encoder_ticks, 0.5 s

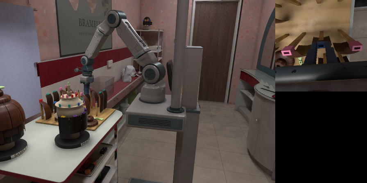R joints 14 34 -3 109 6 32 -18, 545 -134 958, 9 0 -100, -5 -100 -1, 18. Torso joints 597. Base. Camera -76 1142 1355, 19 -94 -27, -98 -20 2
2206,2439,2016,3290,2114,2411,1841,18,597,0,0,2048

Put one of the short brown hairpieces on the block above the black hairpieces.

2194,2308,2002,3247,2093,2587,1863,12,597,0,0,2048
